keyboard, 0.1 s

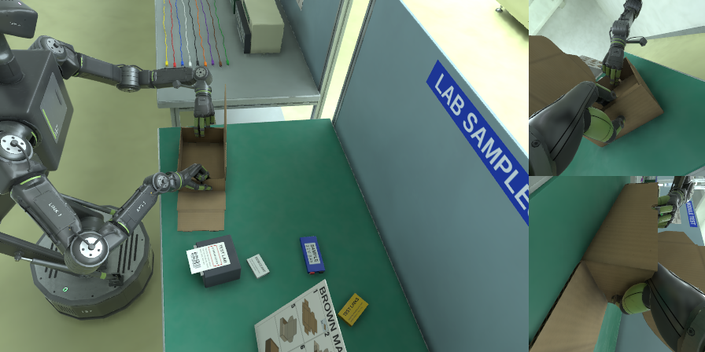R -93 1090 841, 77 63 0, 4 -5 100, 0, tips 9 40 123, 24 50 125, 7 51 124, -10 43 56, -22 42 51. L -144 1068 1081, 7 91 -42, -7 42 90, 2, tips 19 -41 119, 27 -58 125, 6 -58 126, -10 -42 57, -22 -42 51. Base. Camera 1117, 7 77 64, 100 -10 0

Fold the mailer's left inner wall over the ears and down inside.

L> d1 r3 i4 x2
